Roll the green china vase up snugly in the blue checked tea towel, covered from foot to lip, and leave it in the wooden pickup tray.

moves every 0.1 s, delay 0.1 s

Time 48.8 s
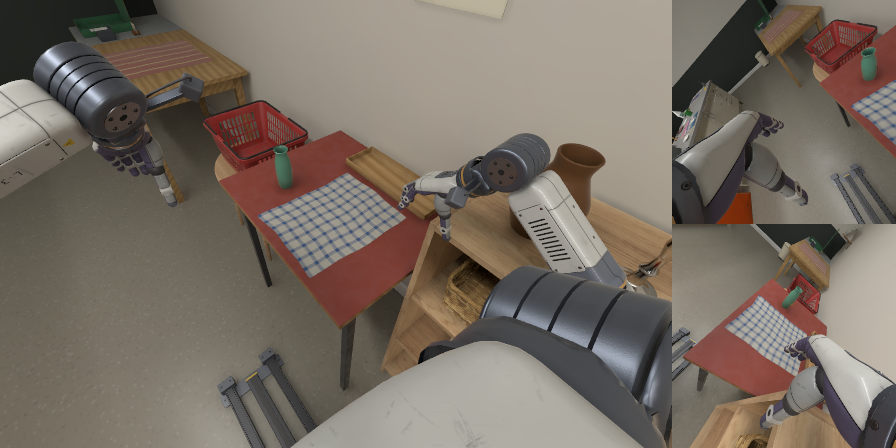C547 R545613358500600500438500579096t515488623i521606624m504606625r487607622l472604602e604607284 L422583351500600500562500421096t515512623i521394624m504394625r487393622l472396602e394546261 E462547

hold
R498502499500499500500 L505503500500499497500
R495504497500498500500 L514507500500499491500
R491509493500497500500 L529514499500497481500
R486513490500495500500 L546520498500494470500
R483516489500494500500 L558521495499490461500
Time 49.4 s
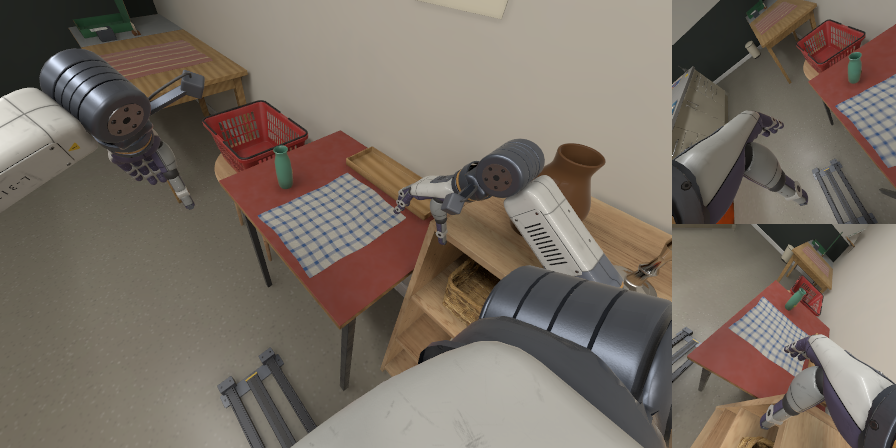C547 R542616355500600500435500576096t515488623i521606624m504606625r487607622l472604602e603608282 L434588351524597501564484424096t515512623i521394624m504394625r487393622l472396602e394553262 E462547

R482518488500493500500 L564517494497488456500
R482518488500493500500 L561508492494486454500
R482517488500494500500 L555501491491486454500
R482517488500494500500 L547493491489486454500
R482517487500493500500 L541488491487485454500
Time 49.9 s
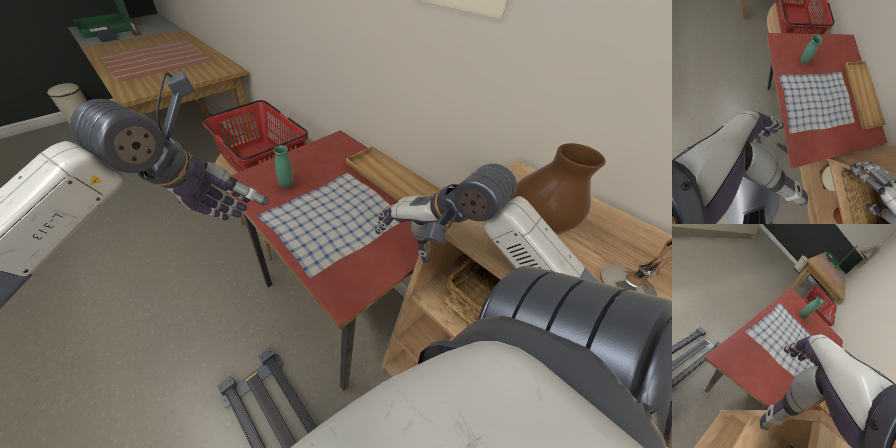C547 R533626349500600500426500568096t515488623i521606624m504606625r487607622l472604602e602610279 L466589347586551506545430444096t515512623i521394624m504394625r487393622l472396602e397575260 E462547

R482517487500493501500 L532483491484485456500e512544491
R482516487500493501500 L525481492482486457500
R482516488500493500500 L517479493480487457500
R481516488500493500500 L509477494479488457500
R481515487500493500500 L499478495478490458500
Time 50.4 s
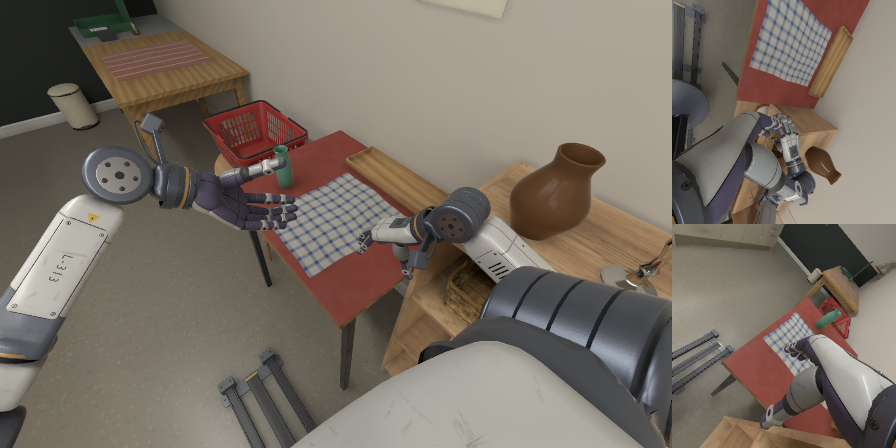C547 R524633344500600500419500559096t515488623i521606624m504606625r487607622l472604602e601611278 L478578344597488523494403475096t515512623i521394624m504394625r487393622l472396602e402592256 E462547

R480515486500493500500 L492479495476491457500
R480514487500493500500 L485481496476492458500e508528479
R480513486500493500500 L479483496476494458500e505525477
R480512486500492500500 L472488496475495458500e508526476
R479511486500492501500 L467492495475497458500e514529475
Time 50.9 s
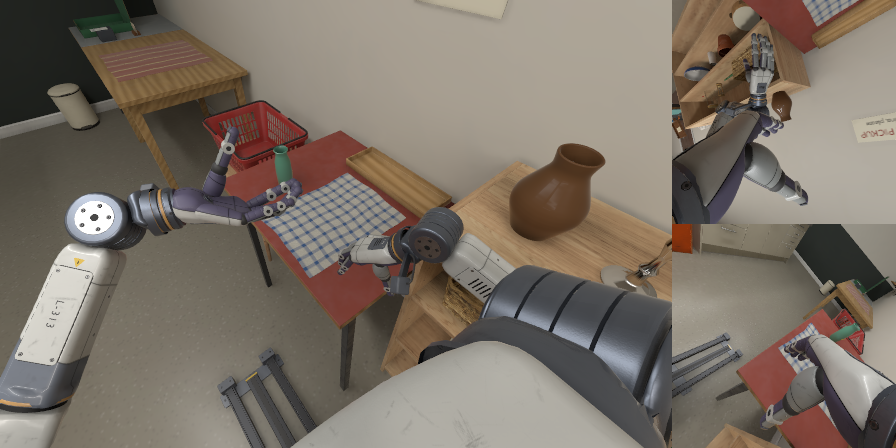C547 R514641337501600500412500548096t515488623i521606624m504606625r487607622l472604602e598614278 L470566343563442552429430507096t515512623i521394624m504394625r487393622l472396602e407607247 E462547

R479510486500492501500 L461496494476498458500e513528473
R479510486500492500500 L457501493477499458500e507524471
R478509485500492500500 L453507491478501457500e510524468
R477507485500492500500 L450512489479502456500
R477506484500492500500 L447519486480503455500
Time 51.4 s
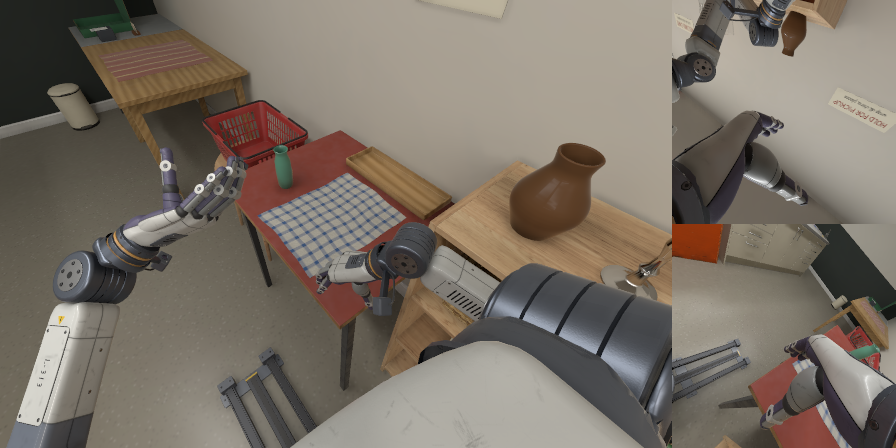C547 R503645329500600500406500535096t515488623i521606624m504606625r487607622l472604602e594617281 L447566340515441579403504522096t515512623i521394624m504394625r487393622l472396602e412620232 E462547

R478506485500492500500 L446524482482504455500
R478505485499492500500 L445530478484504454500
R477505485500492500500 L445535474486504454500
R477505485500492500500e483510505 L446538469489504455500
R478506484500492501500e483510504 L448541465491503456500
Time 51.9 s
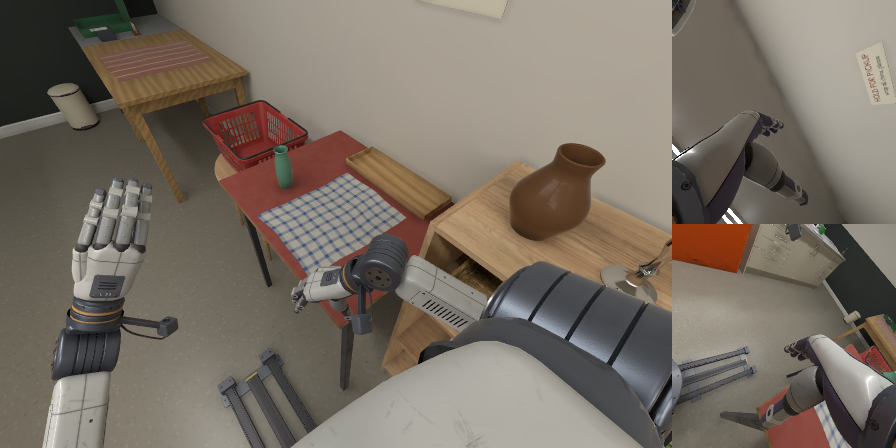C547 R491648321501600500402500521096t515488623i521606624m504606625r487607622l472604602e588621285 L418581330485470594440578516096t515512623i521394624m504394625r487393622l472396602e424632213 E462547

R481505487500493501500e485508504 L451543461494503457500
R486503491500494500500e489506503 L455544458496502458500
R493501495e493503502 L459544454498501460500
L462544451500500462500
R500500499 L466543449502499464500
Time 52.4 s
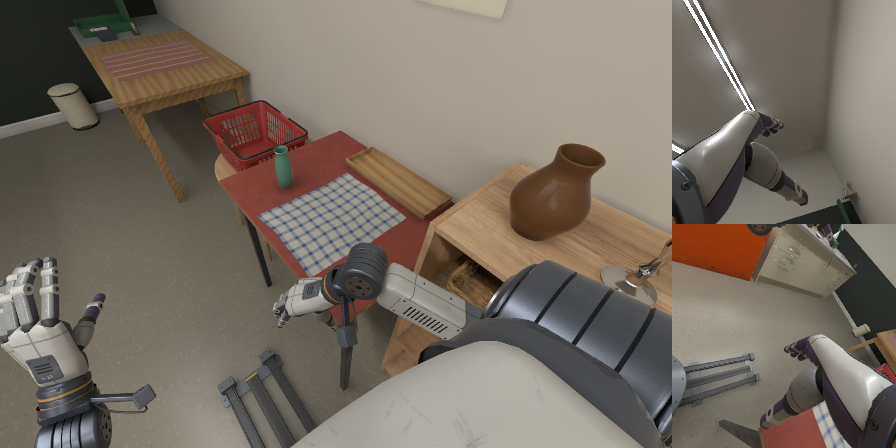C547 R484650317500600500401500512096t515488623i521606624m504606625r487607622l472604602e581625287 L392607306476495597517598509096t515512623i521394624m504394625r487393622l472396602e441637189 E462547

L469542447503498465500
L473541443505498467500
L476539440506497468500
L478538437507495469500
L481536436508494471500
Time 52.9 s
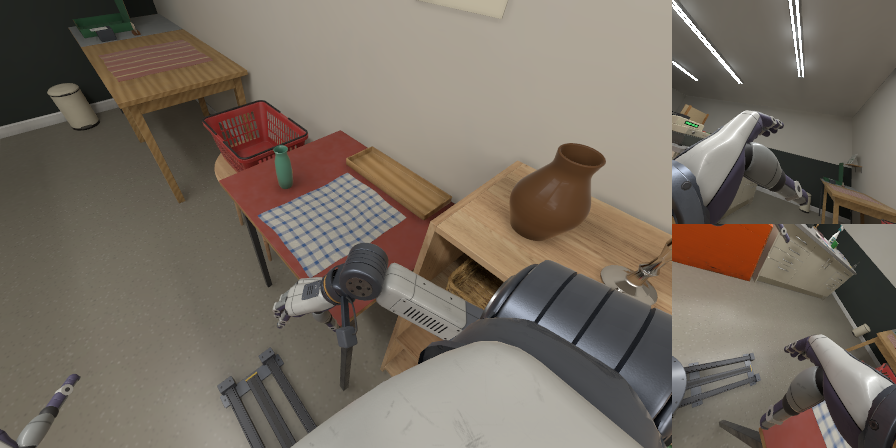C547 R484650317500600500401500512096t515488623i521606624m504606625r487607622l472604602e581625287 L377628277472502596568571518096t515512623i521394624m504394625r487393622l472396602e455634172 E462547

L484534434509493472500
L487531432510492473500
L490528431510491475500
L492526429511491477500
L495521429511490479500
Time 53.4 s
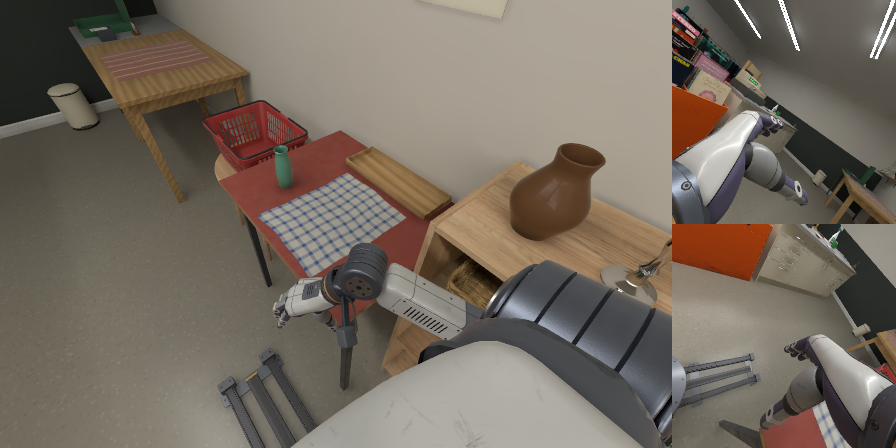C547 R484650316500600500401500512096t515488623i521606624m504606625r487607622l472604602e581625287 L370643241460502592588528538096t515512623i521394624m504394625r487393622l472396602e468625157 E462547

L497517431511489480500
L499513443509491484500
L500509460507493489500
L500504479504496495500
L500501491
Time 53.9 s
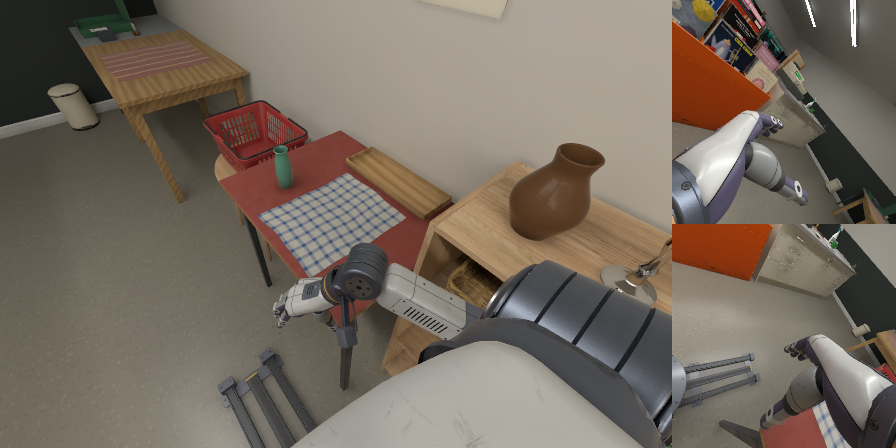C547 R484650317500600500401500512096t515488623i521606624m504606625r487607622l472604602e581625287 L369649216449500586586501551096t515512623i521394624m504394625r487393622l472396602e476617149 E462547

hold
hold
L500500501
B501500498
B503500493
B506500487
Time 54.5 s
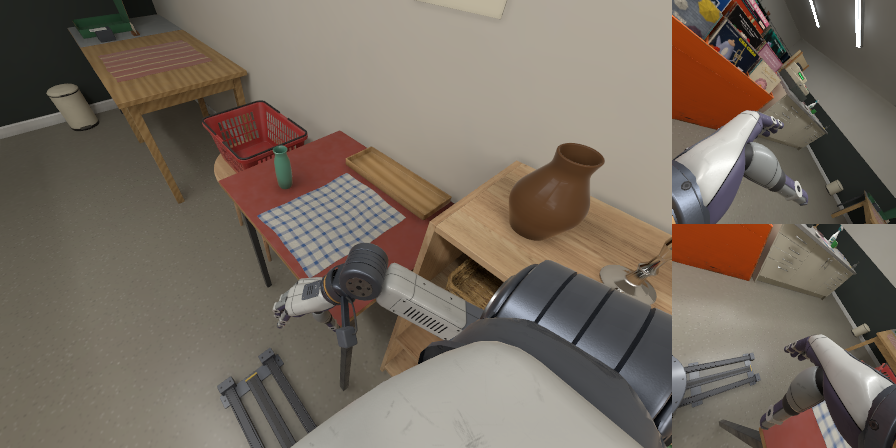C547 R484650317500600500401500512096t515488623i521606624m504606625r487607622l472604602e581625287 L369649215448500585585500552096t515512623i521394624m504394625r487393622l472396602e477617149 E462547

B509500480
R499501501 B512500473
B515501467
B518501461
B522502455
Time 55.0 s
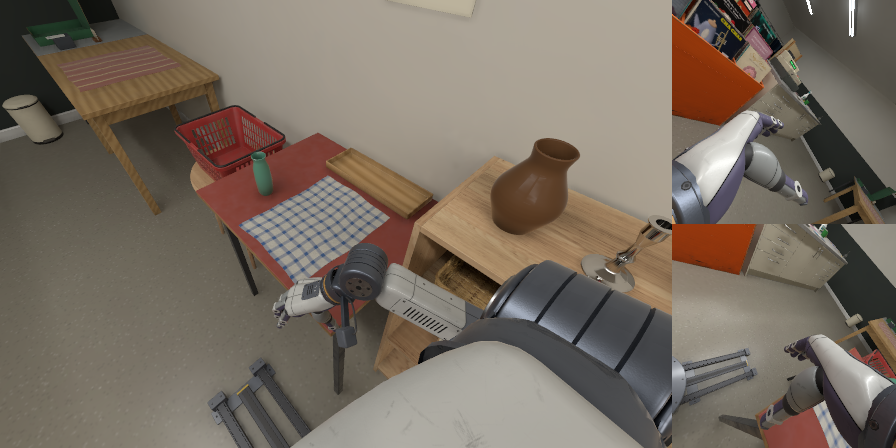C547 R484650317500600500401500512096t515488623i521606624m504606625r487607622l472604602e581625287 L369649215448500585585500552096t515512623i521394624m504394625r487393622l472396602e477617149 E462547

B525503449
B528504444
B531507439
B535509435
B538511430
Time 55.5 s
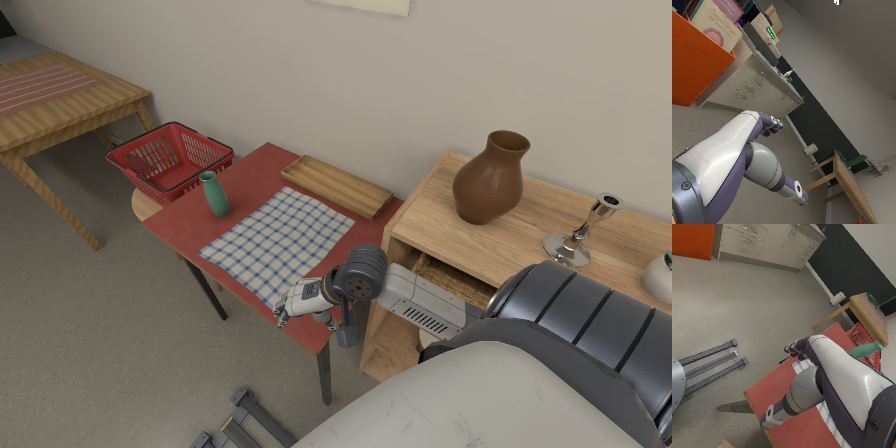C547 R484650317500600500401500512096t515488623i521606624m504606625r487607622l472604602e580625288 L369649215448500585585500552096t515512623i521394624m504394625r487393622l472396602e480617147 E462547

B539513427
B541517423
B542521421
B543524419
B543527416
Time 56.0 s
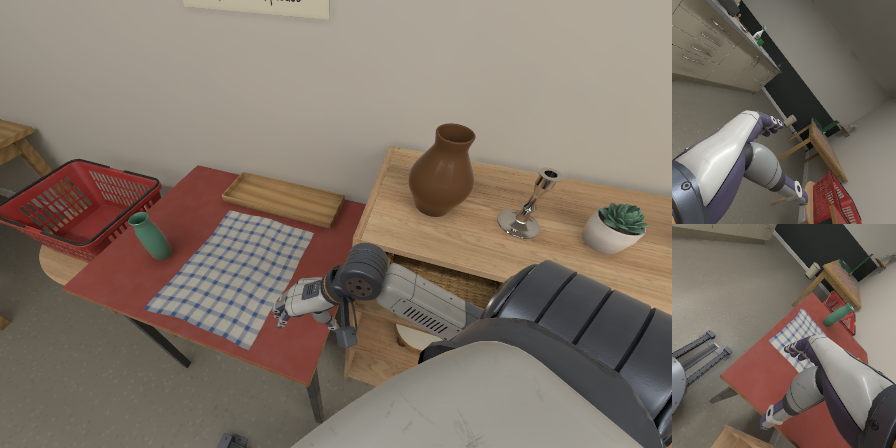C547 R484650317500600500401500512096t515488623i521606624m504606625r487607622l472604602e581625287 L369649215448500585585500552096t515512623i521394624m504394625r487393622l472396602e476617149 E462547

B542530416
B540534416
B537536416
B535538416
B533540416
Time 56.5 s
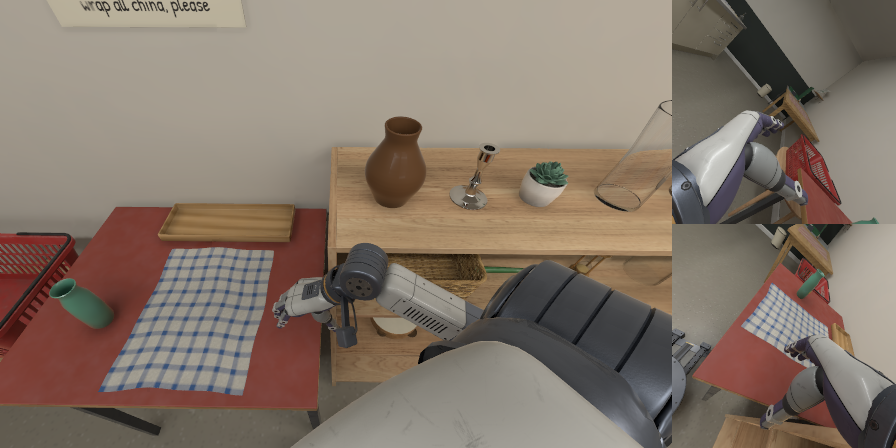C547 R484650317500600500401500512096t515488623i521606624m504606625r487607622l472604602e581625287 L369649215448500585585500552096t515512623i521394624m504394625r487393622l472396602e476617149 E462547

B529540419
B525541420
B521540423
B518538427
B514536430
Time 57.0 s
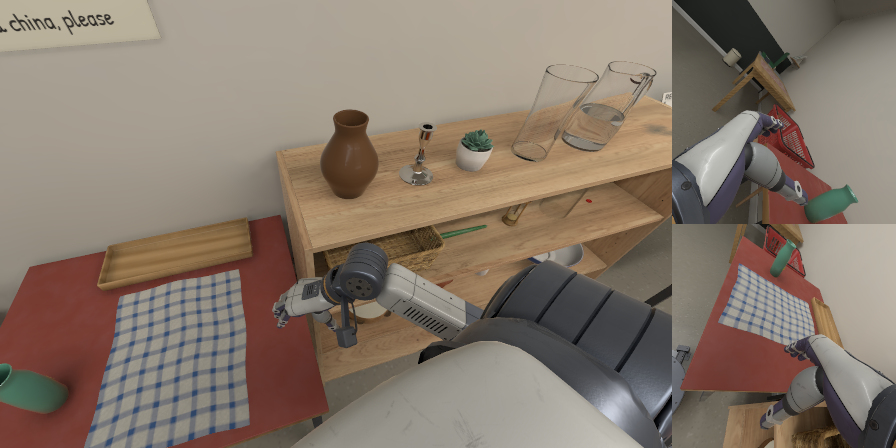C547 R484650317500600500401500512096t515488623i521606624m504606625r487607622l472604602e581625287 L369649215448500585585500552096t515512623i521394624m504394625r487393622l472396602e477617149 E462547

B511534434
B509531438
B506528444
B504525448
B503522454
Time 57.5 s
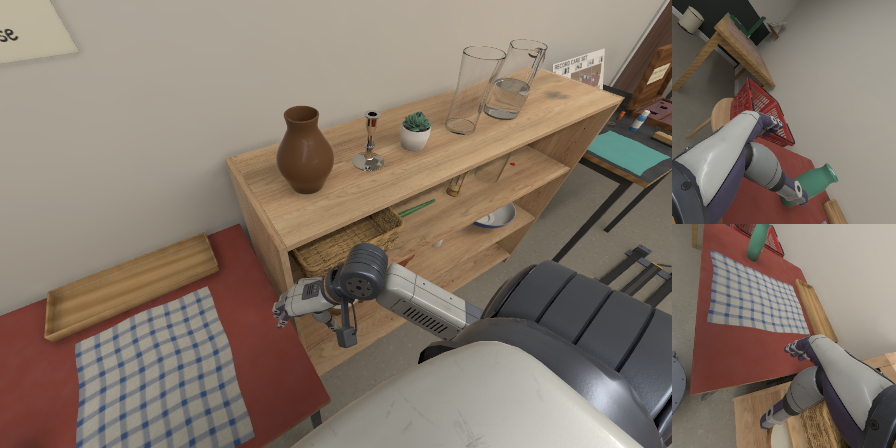C547 R484650317500600500401500512096t515488623i521606624m504606625r487607622l472604602e581625287 L369649215448500585585500552096t515512623i521394624m504394625r487393622l472396602e477617149 E462547

B502519461
B501516466
B500512472
B500509479
B500506486
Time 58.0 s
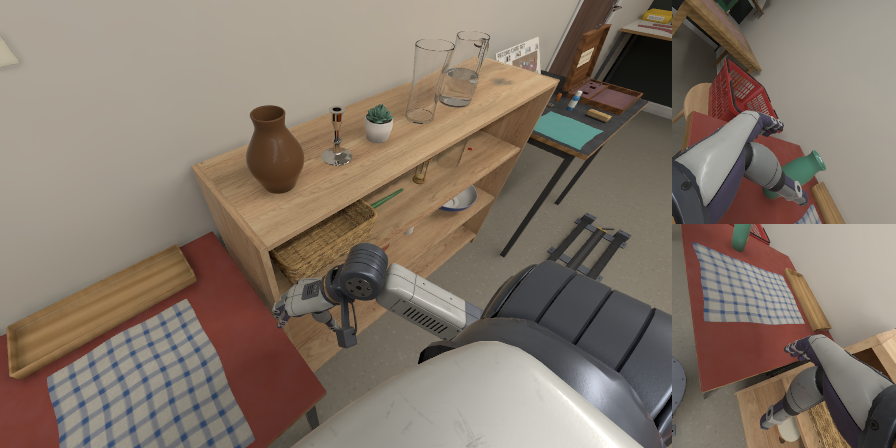C547 R484650317500600500401500512096t515488623i521606624m504606625r487607622l472604602e581625288 L369649215448500585585500552096t515512623i521394624m504394625r487393622l472396602e478617149 E462547

B500503493
hold
hold
hold
E502500
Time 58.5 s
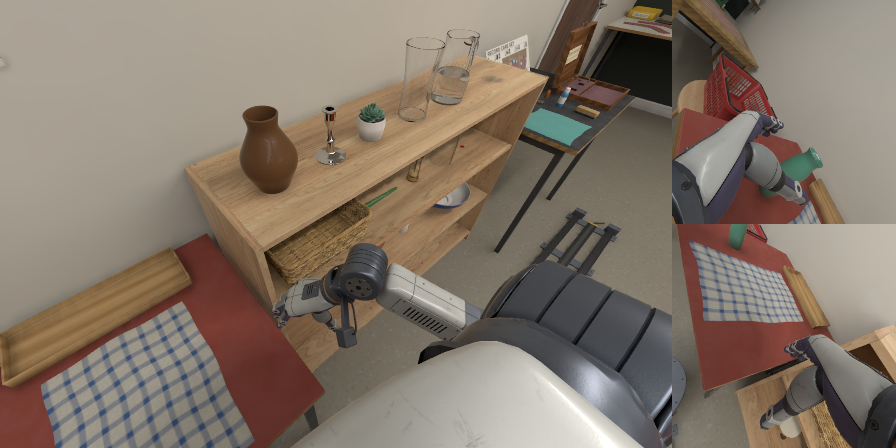C547 R484650316500600500401500512096t515488623i521606624m504606625r487607622l472604602e581625287 L369649215448500586586500552096t515512623i521394624m504394625r487393622l472396602e477617148 E462547

E516502
E542505
E575509
E607513
E631516
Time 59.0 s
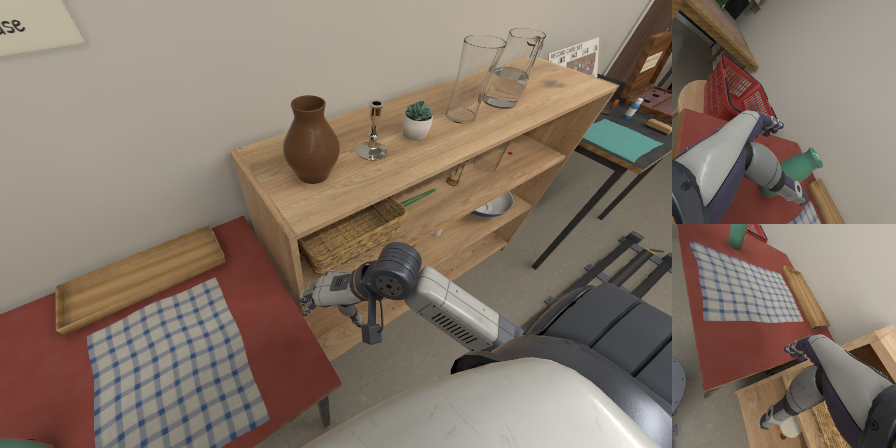C549 R507650318500600500407500538096t515488623i521606624m504606625r487607622l472604602e593624264 L370649250472500596596500528096t515512623i521394624m504394625r487393622l472396602e456616157 E477549

E646518
E648519
E638517
E616515
E585511
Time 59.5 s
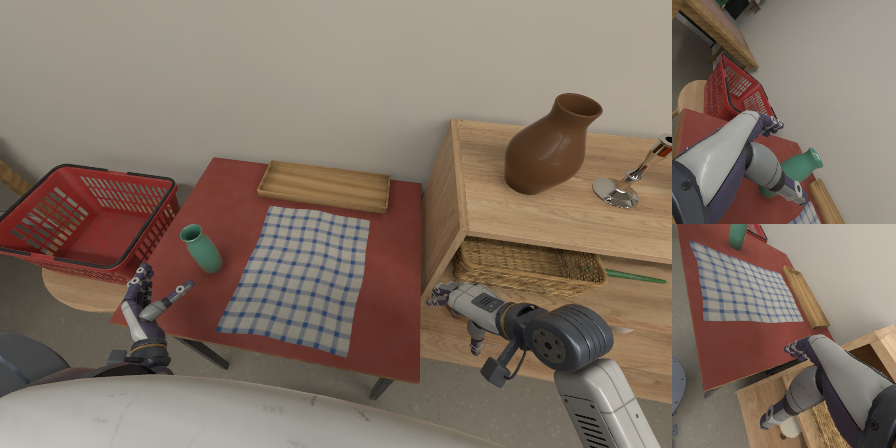C554 R565648289500600500458500591096t515488623i521606624m504606625r487607622l472604602e591622191 L419647334546500589589500454096t515512623i521394624m504394625r487393622l472396602e418614207 E520554

E550506
hold
hold
hold
hold
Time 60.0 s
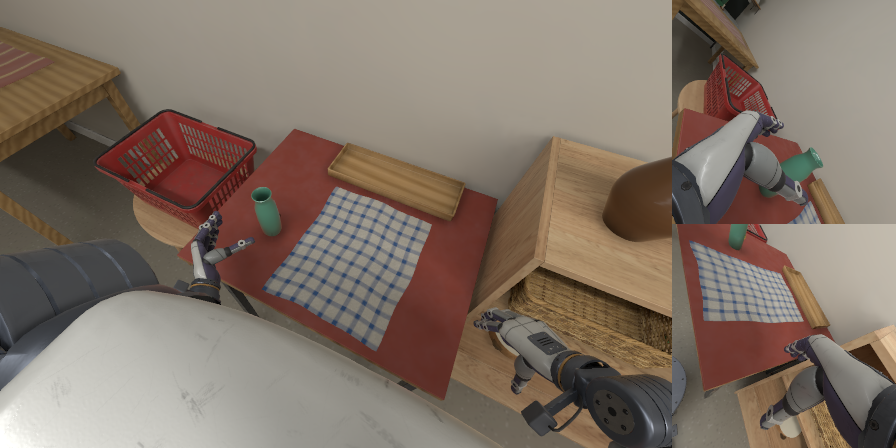C556 R574647277500600500474500597096t515488623i521606624m504606625r487607622l472604602e583622176 L438646346560500580580500440096t515512623i521394624m504394625r487393622l472396602e415614222 E530556

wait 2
L502506504t500496501i500505501m500505500r500505500l500503502
L505513509
L509522516t500496501i500506501m500505500r500505500l500503502
L511528520t500494501m500501500r500504500l500503502
L510526519t500481503i500509502m500504501
